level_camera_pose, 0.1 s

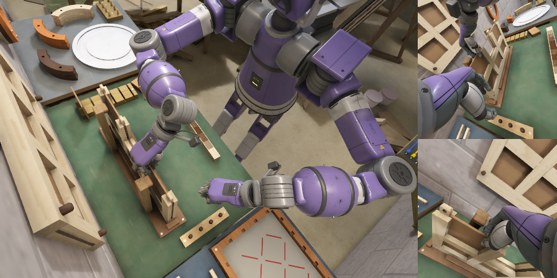R -74 666 276, 2 100 -2, -82 1 -57, 4, tips 15 37 125, 24 56 126, 6 56 125, -10 42 56. L 131 675 202, 0 100 1, 97 0 -25, 44, tips 15 -17 124, 24 -76 125, 7 -76 125, -10 -40 66. Base. Camera 927, 13 85 50, 99 -15 0
R481667319502600498418501443004t500500500i500500500m500500500r500500500 L533669300500600501597500475044t500500500i500500500m500500500r500500500 B500500500

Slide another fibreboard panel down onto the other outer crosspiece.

R482667319502600498418501443007t500498500i500503500m500503500
